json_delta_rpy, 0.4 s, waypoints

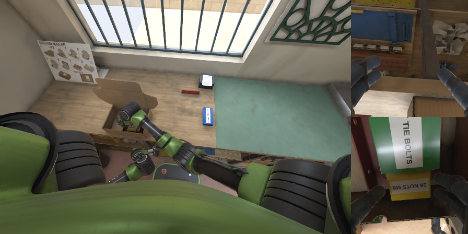R 355 330 71, -2 -1 -100, -2 -100 1, 67, tips 0 -43 145, 12 42 147, -12 42 147. L 248 225 -6, 49 -2 -87, 2 100 -1, 79, tips 0 49 145, 12 -47 147, -12 -48 147. Base. Camera 95 11 781, 46 6 -88, 12 -99 0

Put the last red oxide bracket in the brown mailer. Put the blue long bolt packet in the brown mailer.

{"right": {"position": {"x": -4.5, "y": 0.8, "z": 35.5}, "grip": 0.54, "thumb": {"thumb_x": 0.0, "thumb_y": -0.3, "thumb_z": 0.0}, "index": {"index_x": 0.0, "index_y": 0.2, "index_z": 0.0}, "middle": {"middle_x": 0.0, "middle_y": 0.2, "middle_z": 0.0}}, "left": {"position": {"x": -0.1, "y": 0.1, "z": 0.2}, "thumb": {"thumb_x": 0.0, "thumb_y": 0.3, "thumb_z": 0.0}, "index": {"index_x": 0.0, "index_y": -0.4, "index_z": 0.0}, "middle": {"middle_x": 0.0, "middle_y": 0.2, "middle_z": 0.0}}, "base": {"forward": 0.0, "left": 0.2, "turn_left": 0.0}}
